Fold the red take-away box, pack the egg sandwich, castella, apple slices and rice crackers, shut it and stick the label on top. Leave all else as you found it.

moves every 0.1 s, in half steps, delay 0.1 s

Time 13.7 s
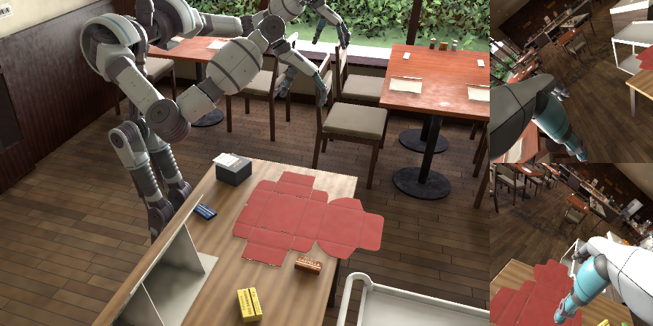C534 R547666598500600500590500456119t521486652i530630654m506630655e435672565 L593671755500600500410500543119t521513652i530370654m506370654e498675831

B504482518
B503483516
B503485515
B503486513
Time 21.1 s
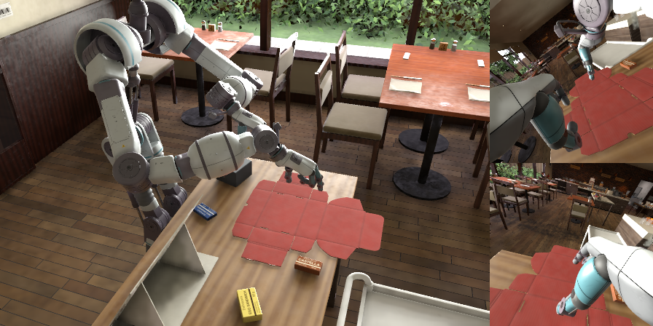C534 R550741573517595527589497454068t522498653i522618655m508554593e405711549 L508734620520598494408521532027t524475633i525409635m509446593e497719740

R498552497 L474602455498500497500e464540480
R500546496502500499500 L476594458497500495500e466534479
R499532498 L487560475
L495524492
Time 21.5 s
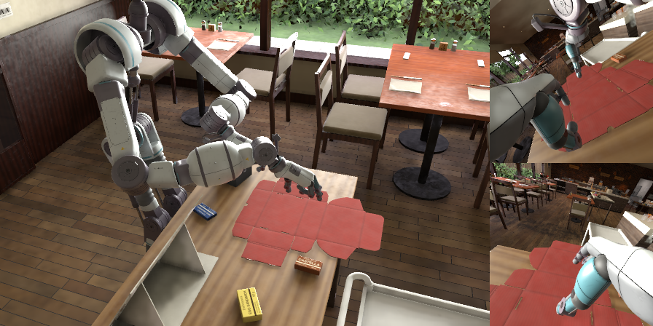C534 R549752572518594528589497454068t522498653i522618655m508554593e403715551 L503755610523597493408524532027t524475633i525409635m509446593e489727735

hold
hold
hold
hold
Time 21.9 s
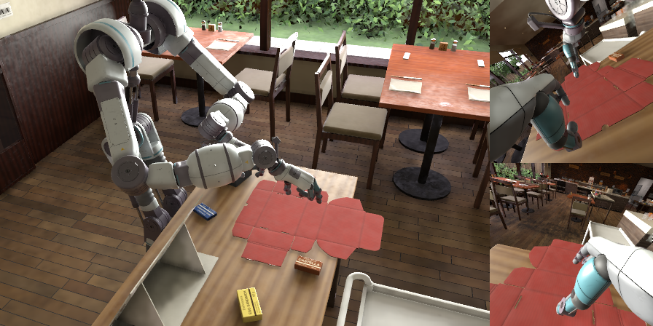C534 R549753572518594529588498454068t522498653i522618655m508554593e403716551 L502758609523597492408524532027t524475633i525409635m509446593e488729735

R501540494 L500540500
R504582491 L501582502e479520515
R504612491 L500610507e475526520
R504600488 L503598505e477522517
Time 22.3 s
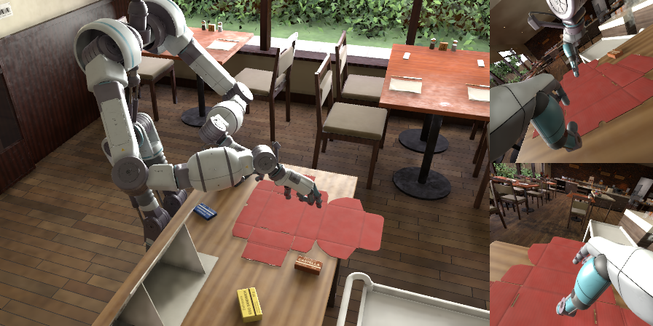C534 R549761572517594529589498454068t522498653i522618655m508554593e402718553 L502766610523597493408524532027t524475633i525409635m509446593e485731736

R502582492 L502574503e480516510
R499562498 L500548500e487510506
R499542498 L508520497
R498542501499502498500 L513512494
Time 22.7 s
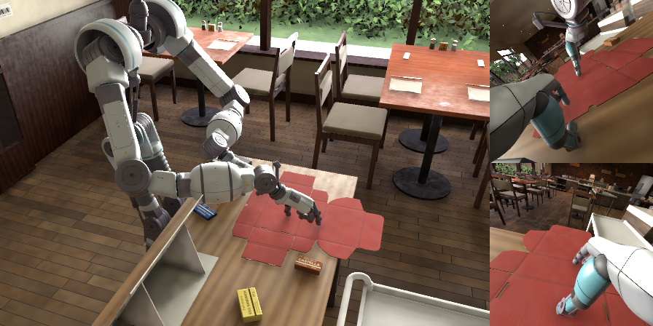C534 R550777570517594529589498454069t522497653i522618655m508554593e403722557 L503781610523597492409525532027t524475633i525409635m509446593e482734738

R495544503t498502500 L524506492
R497542507 L529502489
Rt496502500 L524494492
Rt494502501i499498500 L513482494499500498500t500499501
